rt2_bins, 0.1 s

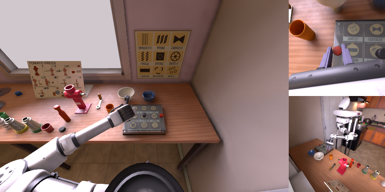R 668 116 67, 59 15 -79, 26 -97 1, 26. Base. Head 0 43. Camera 252 0 614, 73 0 -68, 0 -100 0

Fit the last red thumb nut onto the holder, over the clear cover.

0 128 128 128 128 128 128 147 128 128 128 128 128
